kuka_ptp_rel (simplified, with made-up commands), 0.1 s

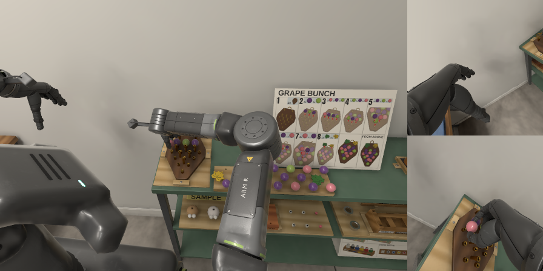R joints 112 14 -111 88 70 -63 80, 574 8 80, 0 0 -100, 100 5 0, 14, tips 15 27 124, 15 67 125, 7 44 66, -10 41 60, -22 40 54. L joints -10 122 37 106 104 -66 36, 466 333 289, 0 0 -100, -100 0 0, 96, tips 15 12 123, 21 -106 124, 4 -106 125, -13 -107 122, -28 -104 102. Torso joints 238. Base. Camera -26 -205 714, 71 10 -70, 11 -99 -2

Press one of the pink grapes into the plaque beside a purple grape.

R: PTP_REL {A1 -0.50, A2 -0.03, A3 -0.19, A4 0.09, A5 -0.64, A6 0.19, A7 0.45}
R: GRIP(0.3)
